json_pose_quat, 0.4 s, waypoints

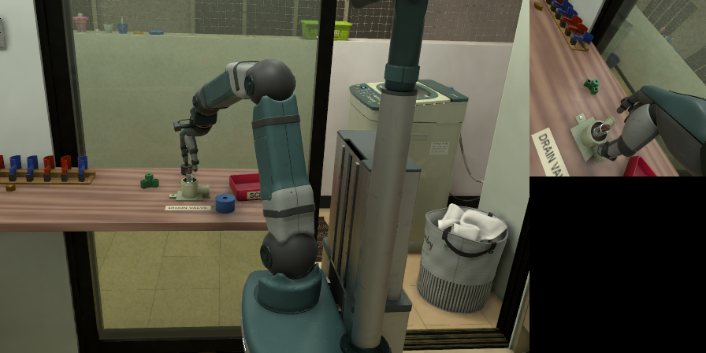R 283 -517 113, 0 1 -100, 37 -93 -1, 45, tips 15 6 124, 15 88 126, 6 44 74. Base. Camera 218 878 622, -11 -92 -37, -99 10 4
{"arm": {"position": [0.283, -0.517, 0.113], "rotation": [0.004, -0.982, -0.189, 0.001], "gripper": 0.045, "thumb": [0.015, 0.006, 0.124], "index": [0.015, 0.088, 0.126], "middle": [0.006, 0.044, 0.074]}, "base": [0.000, 0.000, 0.000]}

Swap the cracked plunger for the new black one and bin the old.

{"arm": {"position": [0.286, -0.518, 0.076], "rotation": [0.001, -0.982, -0.190, -0.002], "thumb": [0.015, 0.005, 0.124]}}
